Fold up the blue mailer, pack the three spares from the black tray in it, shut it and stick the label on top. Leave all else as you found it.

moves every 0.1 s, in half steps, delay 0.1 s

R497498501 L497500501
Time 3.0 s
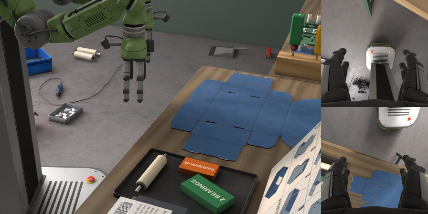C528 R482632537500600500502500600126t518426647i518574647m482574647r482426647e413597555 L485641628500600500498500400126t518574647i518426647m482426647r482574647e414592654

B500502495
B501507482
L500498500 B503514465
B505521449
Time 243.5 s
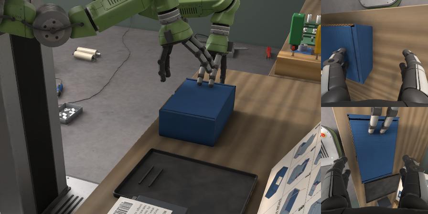C528 R518623548532594486586465463126t518428648i518574647m482574647r482428647e427588536 L541648580487594468536535587126t519574647i518426647m482425646r482574646e474590615

R496474501t500498499 Lm500501501
hold
Li500504501
R498502493t500503500i500497500m500498500r500503500 L501494496t500497500i500504500m500504500r500496500
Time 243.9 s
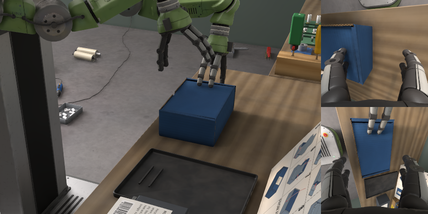C528 R518617549531594486587466463126t518426647i518574647m482574647r482426647e428585536 L541648580487594468536535586126t519574647i518427647m482425647r482574646e474591615

R502514458504500508500t500509500i500492500m500492500r500508500 L514470484508500496500t500492500i500508499m500509500r500491500
R506530420507500517500t500512500i500489500m500489500r500511500 L528444467513500494500t500489500i500510499m500512500r500488500
R510534396510500520500t500511500i500490499m500490499r500510499 L534434450522500486500t500490500i500510499m500511500r500488500
R506534390509500518500t500508500i500490499m500490499r500510499 L535444442527500482500t500492500i500511500m500511500r500488500
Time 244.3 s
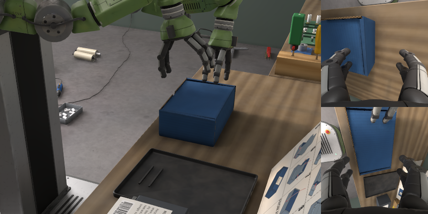C528 R519621538524597489589474463112t518436647i518564647m482564647r482436647e430584534 L545641576489596474537528588112t519564647i518437647m482436647r482564647e477588613

R495526391506500513500t500506499i500490499m500490499r500510499 L528460442533500477500t500494500i500512500m500511500r500488500
R484518393502500507500t500505500i500489500m500488500r500511500 L520474448532498475500t500495500i500512500m500511500r500488500
R477512393t500505500i500488500m500488500r500512500 L509486467521498482500t500494500i500511500m500511500r500488500
R471510393t500507500i500487500m500487500r500512500 L502492488t500493500i500512500m500511500r500488500
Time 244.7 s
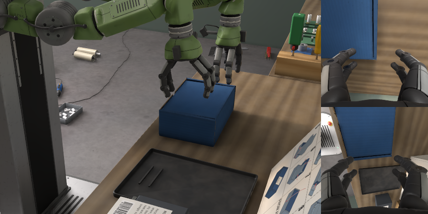C528 R518627515516599494591483462092t518444647i518552647m482551646r482448647e434584528 L552634565505600496539502592090t519556647i518450647m482449647r482549647e481583604

R468506394499500497500t500508500i500488500m500488500r500512500 L500498500501500498500t500492500i500512500m500511500r500488500
R468506396497498497500t500508500i500488500m500488500r500512500 L499500502t500491500i500512500m500511500r500488500
R466504395496500494500t500508500i500488500m500488500r500512500 Lt500491500i500512500m500512500r500488500
R464504395496500494500t500509500i500488500m500488500r500512500 Lt500491500i500506500m500512500r500495500
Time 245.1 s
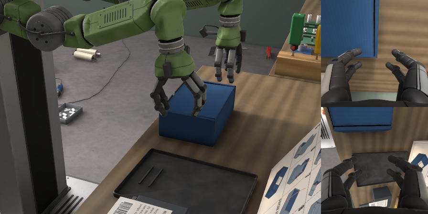C528 R512629493518598493591481463068t518454647i518538647m482537646r482462647e431586523 L552634564506600497539500592066t519546647i518464647m482462647r482536647e481583602

R461502396496500494500t500509500i500489500m500489500r500511500 Lt500491500i500505500m500505500r500495500
R457502397496500494500t500512500i500495500m500495500r500505500 Lt500489500i500504500m500505500r500496500
R451502401494500492500t500512500i500496500m500496500r500505500 Li500501500m500502500r500499500
R446502405495500490500t500512500 Lt500496499i500508499m500509499r500493499
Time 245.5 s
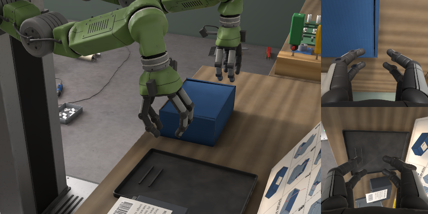C528 R504629471522597492590477463045t518466647i518527647m482526646r482473647e428588517 L552634564506600497539500592048t519534647i518471647m482470647r482529647e481583602

R437502411495500490500t500502500i500493499m500493499r500508499 Lt500497500i500501500m500502500r500499500
R430500413493500489500t500501500i500499500m500499500r500501500 Lt500497499i500503499m500503499r500497499
R424500419492500487500t500503499i500498499m500498499r500502499 Lt500492498i500507498m500506498r500493498
R418500424493500485500t500503500i500502501m500502501r500497501 Lt500498500i500499500m500498500r500501500
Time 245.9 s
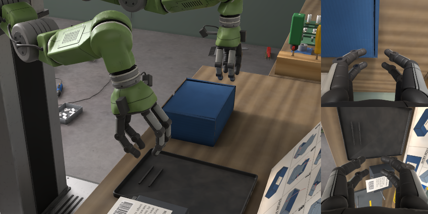C528 R492630452530595489588468464035t518472647i518523646m482523646r482478646e423591514 L552634564506600497539500592040t519530647i518474646m482475646r482526646e481583602

R417500427491502482500r500498500
R416504429489502477500 Lt500502501
R421512441484500465500
R429516455479500455500
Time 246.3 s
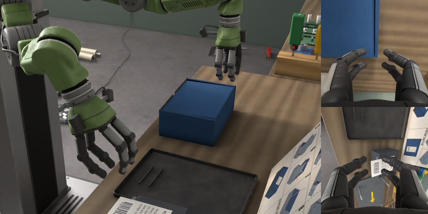C528 R475631436544588483582453467034t518475647i518525647m482524647r482476646e416594514 L552634564506600497539500592039t519528647i518473646m482473647r482527646e481583602

R446520473477502450500
R460522486477502450500
R470524494477502450500
R475524494478502452500
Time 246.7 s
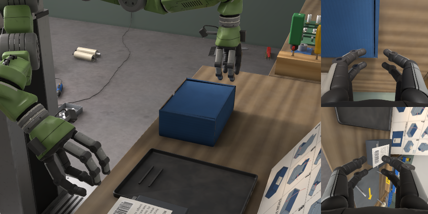C528 R465634430571564471559423475034t518475647i518525647m482524647r482475646e409602522 L552634564506600497539500592039t519528647i518473646m482473647r482527646e481583602

R484516497485500470500
R494504500494500487500
R499498502
hold
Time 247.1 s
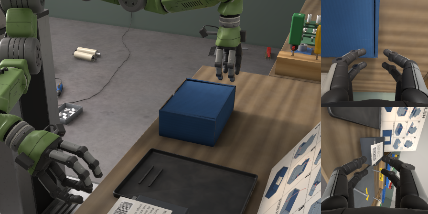C528 R463636429582547466543412482034t518475647i518525647m482524647r482475646e408607527 L552634564506600497539500592039t519528647i518473646m482473647r482527646e481583602

hold
hold
Re501532503
R501498504
Re501530504
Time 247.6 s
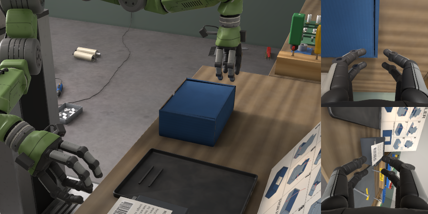C528 R463637429582547466543412482034t518475647i518525647m482524647r482475646e408607527 L552634564506600497539500592039t519528647i518473646m482473647r482527646e481583602

hold
hold
hold
R532530488t500505500i500494499m500494499r500504500
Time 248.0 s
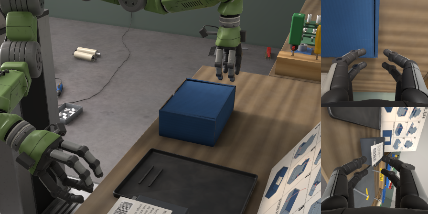C528 R463636429582547466543412482034t518475647i518525647m482524647r482475646e408609527 L552634564506600497539500592039t519528647i518473646m482473647r482527646e481583602

R562556474
R569548471t500505500i500494500m500494500r500504501
R555524476t500505500i500495500m500495500r500504500
R532508488t500505500i500495500m500496500r500505500
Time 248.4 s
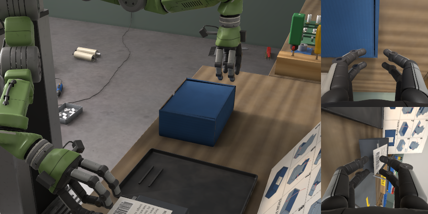C528 R475645425582547467543412482023t518480647i518519647m482519647r482479647e409611522 L552634564506600497539500592039t519528647i518473646m482473647r482527646e481583602

Rt500505500i500495500m500495500r500506500
Rt500505500i500495500m500495500r500505500
Rt500505500i500495500m500495500r500505500
Rt500505500i500495500m500495500r500506500
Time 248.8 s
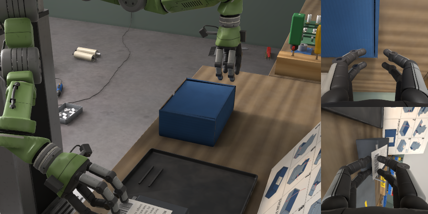C528 R477646424582547467543412482011t518487647i518513647m482513647r482485647e410611520 L552634564506600497539500592039t519528647i518473646m482473647r482527646e481583602

Rt500505500i500495500m500495500r500505500
Rt500505500i500495500m500495500r500505500
Rt500505500i500495500m500495500r500506500
Rt500501500i500499500m500499500r500506500
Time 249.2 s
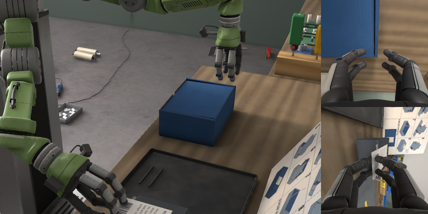C528 R477646424582547467543412482001t518492647i518509647m482509647r482491647e410611520 L552634564506600497539500592039t519528647i518473646m482473647r482527646e481583602

Rt500503498i500495498m500495498r500504498
Rt500506497i500490495m500490495r500508496
Rt500510495i500485492m500485492r500512493
Rt500509496
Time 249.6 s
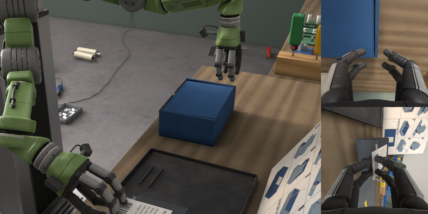C528 R477646424582547466543412482000t518493646i518508647m482508647r482493647e410611520 L552634564506600497539500592039t519528647i518473646m482473647r482527646e481583602

R497498501m500486494
R494490504i500487494m500487494
R490474505
R480442510r500510495
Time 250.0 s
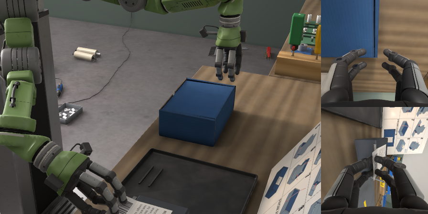C528 R478644424582547466543412482000t518495646i518507646m482507646r482494646e410611520 L552634564506600497539500592039t519528647i518473646m482473647r482527646e481583602

R475416512
R482434509
hold
R500496500
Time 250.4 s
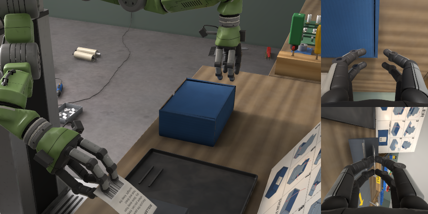C528 R473632425581547466543412482000t518495646i518507646m482507646r482495645e409609522 L552633564506600497539500592039t519528647i518473646m482473647r482527646e481583602

hold
hold
hold
R497496501498500499500
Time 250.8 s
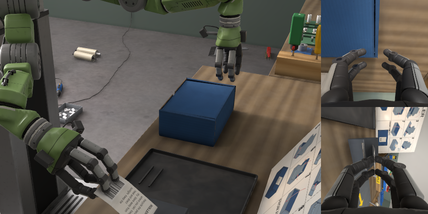C528 R474632425582547467543412482000t518495646i518507646m482507646r482495645e409609522 L552634564506600497539500592039t519528647i518473646m482473647r482527646e481583602

hold
hold
R499498502i500487494m500487494r500508497
hold
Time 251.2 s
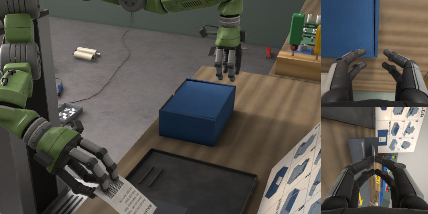C528 R474632425582547466543412482000t518495646i518507646m482507646r482495645e409609522 L552634564506600497539500592039t519528647i518473646m482473647r482527646e481583602

hold
R501476504510498520500e506492481
R506454508517498542500e515476456
R513442511522500554500
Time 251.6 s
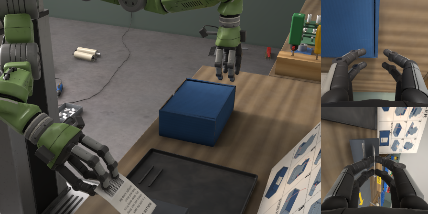C528 R474629425577555469551417479000t518495646i518507646m482506646r482494646e409608521 L552634564506600497539500592039t519528647i518473646m482473647r482527646e481583602

R523446518522500552500
R547452537518500546500
R572458554515500537500
R588472566512500527500
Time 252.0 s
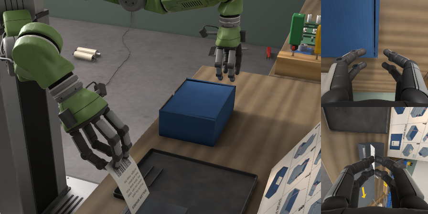C528 R481620431553582478576443470000t518495646i518507646m482506646r482494646e416599510 L552634564506600497539500592039t519528647i518473646m482473647r482527646e481583602

R591480569508500520500
R588484570507500515500
R587484572507500511500
R582486576506500508500
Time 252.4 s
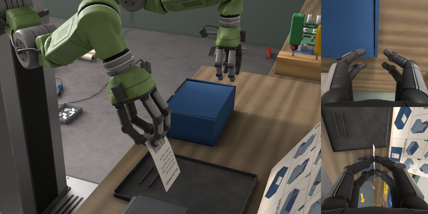C528 R499617445540590483583456466000t518495646i518507646m482506646r482494646e425593509 L552634564506600497539500592039t519528647i518473646m482473647r482527646e481583602

R578490581504500508500
R572490588502498505500
R565490594503498503500
R555494599503500503500
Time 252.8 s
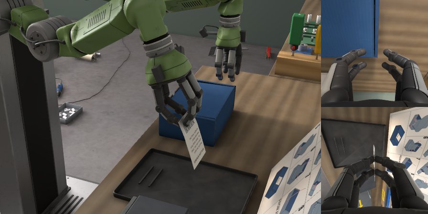C528 R515615463536592485585461465000t518495646i518507646m482506646r482494646e434589511 L552634564506600497539500592039t519528647i518473646m482473647r482527646e481583602

R550494601
R543498603499500497500
R536498605498500493500
R526502610496498488500e485522539
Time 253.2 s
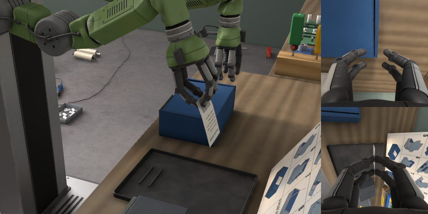C528 R525614484535592485585461465000t518495646i518507646m482506646r482494646e437588518 L552634564506600497539500592039t519528647i518473646m482473647r482527646e481583602

R514508613493498483500
R502514613491498476500
R492516611489500469500
R479522611487500464500
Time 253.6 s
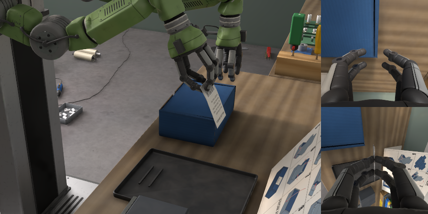C528 R528616507548586480579448468000t518495646i518507646m482506646r482494646e430593527 L552634564506600497539500592039t519528647i518473646m482473647r482527646e481584602

R471524611484498459500 L496498494
R466528607483498456500 L485496457
R465532602483498456500 L473496417502498501500
R470540595483498456500 L466494395
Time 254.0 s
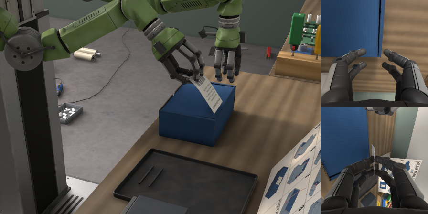C528 R522620529570565471561424476000t518495646i518507646m482506646r482494646e410603530 L550633559506600497539500592039t519528647i518473646m482473647r482527646e481583601

R474550584483498458500 L466496395500498500500
R483560556486498466500 L464510407499498502500
R491560527489498475500 L462526426499498502500
R497540508494500485500 L474532459
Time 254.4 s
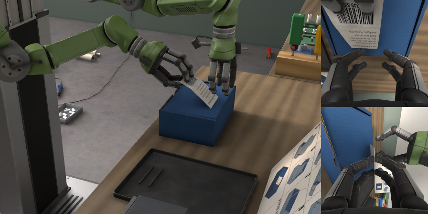C528 R518630543585541467539409485000t518495646i518507646m482506646r482494646e399609525 L543635538505600499537500593039t519528647i518473646m482473647r482527646e482580590

L488528485
L497526501
L499526504
L499516502
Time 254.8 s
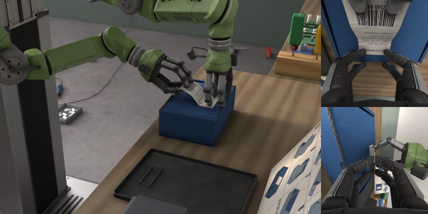C528 R518634544586537466535407486000t518495646i518507646m482506646r482494646e399611524 L541640535505600498537500593039t519528646i518473646m482473647r482527646e481582588

R497498501 Li500499501
Li500498501
hold
Rt500496500i500502500m500503500r500498500
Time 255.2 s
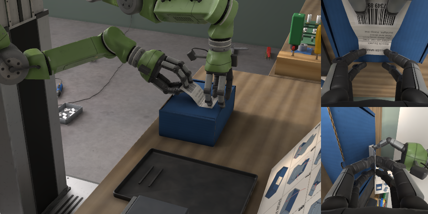C528 R518634544586537466535407486000t518495646i518507646m482506646r482494646e399611525 L541641535505600498537500593039t519528646i518474646m482473647r482527646e482582588

Rt500497499
Rt500497499r500498500 Lt499499501i500497502
Rt500496500i500503500m500503500r500497500
Rt500498500
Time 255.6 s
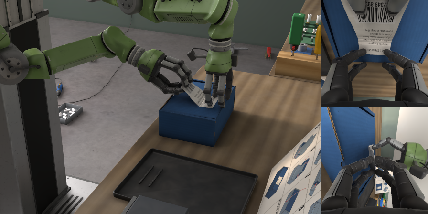C528 R518634544586537466535407486002t518491645i518508646m482508646r482492646e399611524 L541640535505600498537500593038t519528647i518473646m482473647r482527646e482582588

Rt500500501i500503500m500503500r500497500 Li500496501
Rt500503501 Li500496501
hold
hold
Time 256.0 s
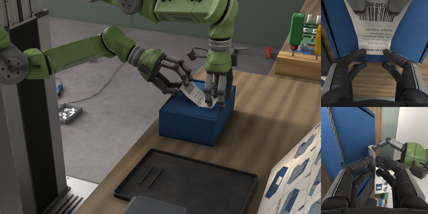C528 R518634544586537466535407486004t518491647i518511646m482511646r482489646e399611524 L541640535505600498537500593038t518527647i518473646m482473647r482527646e482582588

Li500496502
Rt500500499i500503499m500503499r500502500
Rt500499499
Rt500498499r500503500 Lt499500500i500495502
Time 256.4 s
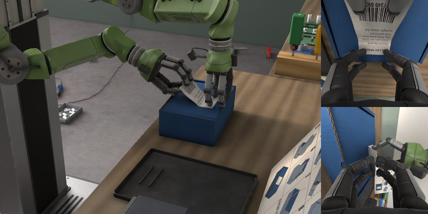C528 R518634544586537466535407486005t519492646i518512646m482512645r482490646e399611525 L541640535505600498537500593038t518527647i518473646m482473647r482527646e482582588

Rt500499499i500504500m500504500
Ri500504501m500504501 Lt500501500
R501502498t499502500i500504501m500505501 Lt500501500
R501502496 Li500494502
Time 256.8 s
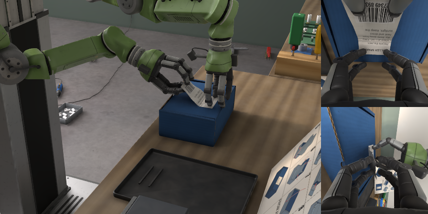C528 R518634544586537466535407486011t519490645i518517646m482517646r482492646e399611525 L541640535505600498537500593038t518528647i518473646m482473647r482527646e482582588

hold
hold
Li500493502
R500500500t501499501i500504500m500504500r500498500
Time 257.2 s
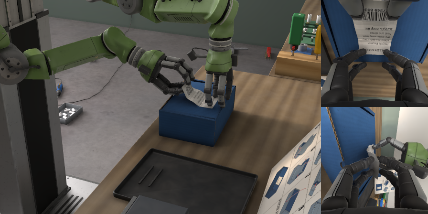C528 R518634543586537466535407486010t518493645i518518646m482519646r482492646e399611525 L541640535505600498537500593038t518528646i518473646m482473647r482527646e482582588

Rt502498501
Rt502498501m500504500 Li500492502
R495502502i500504500m500505500
R488502504i500504500
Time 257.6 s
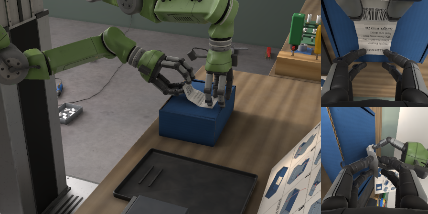C528 R518634543586537466535407486015t519491646i518522646m482523646r482490646e399611525 L541640535504600498537501593038t518528646i518473646m482473647r482527646e482582588

R480502508t499500499i500504500
R475498511t498502498i500504500 Li500491502
R470492515t497507496 Lt500501501
R463484517t498510496
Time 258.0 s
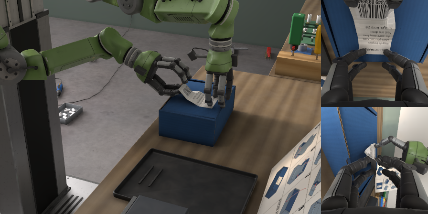C528 R514635544586537465535407486023t518487647i518526646m482526646r482490646e397611523 L541640534504600498537500593040t518528646i518472646m482473647r482527646e482582588

R466482488505498510500t500509496 L496514505
R472484446509500522500t502508497
R480486417513500530500t503503499 Li500497501
R483488408512500532500t503498502 Li500498501
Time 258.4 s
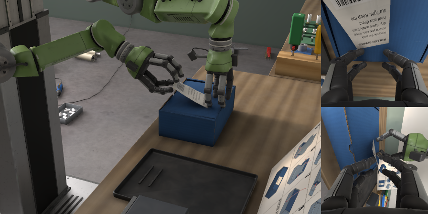C528 R508632539582547468544412483014t518497643i518527646m482527646r482490646e392608520 L541640534505600497537501593043t518528647i518468647m482473647r482527646e482582588

R489492409512500532500t503494503 L487512508i500499501
R495496414512500532500t502490504 L475508512t501501500i500500501
R503498417512500532500t500490503 L464508519
R507500418512500534500t497491503 L457508521i500501501
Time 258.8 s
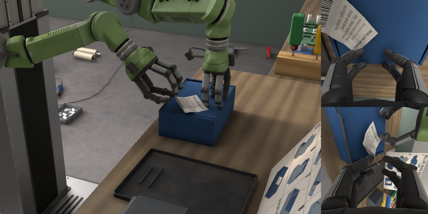C528 R506631520569568473563426475022t521490647i518528646m482527646r482490646e387603527 L539641535505600498537501593043t519528647i518469647m482473647r482527646e480583589

R509502418512500534500t497496501 L452508522i500501501
R511504419512500532500t497503499 L452506522i500501501
R508502439509502522500t498510496 L452506522
Rt499510496 L453506520t499499499
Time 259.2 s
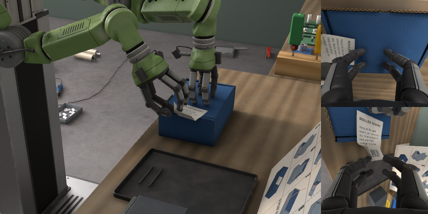C528 R508633503552583480578445470025t517487648i518528646m482527646r482490646e401601531 L530641539505600497536501593041t519528647i518472647m482473647r482527646e473585594

R499498497t500509496 L451506521
R497498503500500500500t502507497 L452506524t499499500
Rt503503499 L471506535
R499500502t503497502 L500506549i500499500
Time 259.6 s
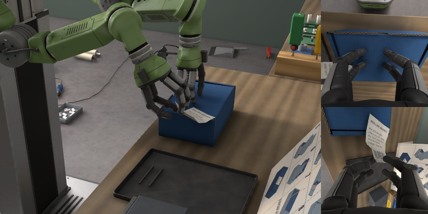C528 R508632501550585481579447469014t518498643i518528646m482527646r482490646e405601531 L521641543505600497537501593039t518527646i518472647m482473647r482527646e466587599

Rt502493503 L528506537
Rt501490504 L545504511i500503499
Rt499490503 L554504489i500505500
Rt497491503 L557502481i500504500
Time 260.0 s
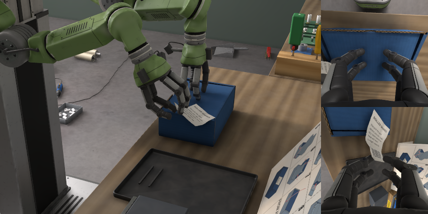C528 R508632501550585481579447469022t520490646i518528646m482527646r482490646e405601531 L527641547504600498537501593041t518527647i518470647m482473647r482527646e467587601

Rt497497501 L556502479t500501500
Rt497504499 L556502479
Rt498508497 L555502481
Rt500509496 L555502481t500501500
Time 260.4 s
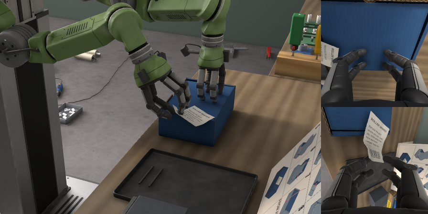C528 R508633501550585481579447469025t517487647i518528646m482527646r482490646e405601531 L538641543504600498537500593037t518527646i518475646m482473646r482527646e476584595

Rt502509496 L539502486i500498501
Rt503507497 L518502496m500499500
Rt503503499 Li500497501
Rt503498502 Li500496501
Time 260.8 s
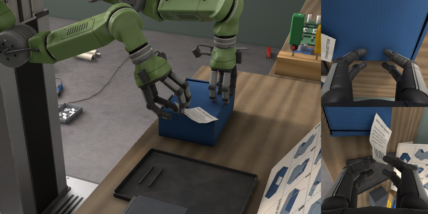C528 R508633501550585481579447469014t519497643i518528646m482527646r482490646e405601531 L545641540504600498537500593037t518528646i518474646m482472647r482527646e483582590

Rt501495503
Rt499492504 Li500496501
Rt497490503 Lt501501501
R499500502t497491502 Li500496501
